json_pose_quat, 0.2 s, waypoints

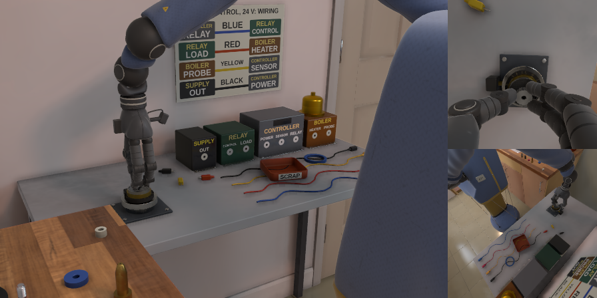R 703 295 846, 0 0 -100, -100 5 0, 13, tips 0 -19 176, 15 14 177, -15 19 178. Camera -313 679 1295, 80 -50 -33, -53 -85 0
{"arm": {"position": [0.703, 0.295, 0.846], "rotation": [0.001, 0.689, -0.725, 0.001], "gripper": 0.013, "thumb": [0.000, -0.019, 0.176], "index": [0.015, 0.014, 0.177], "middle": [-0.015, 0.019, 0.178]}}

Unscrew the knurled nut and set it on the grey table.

{"arm": {"position": [0.702, 0.299, 0.847], "rotation": [-0.004, 0.817, -0.577, 0.000], "gripper": 0.000, "thumb": [0.000, -0.001, 0.168], "index": [0.015, 0.004, 0.173], "middle": [-0.015, 0.005, 0.172]}}
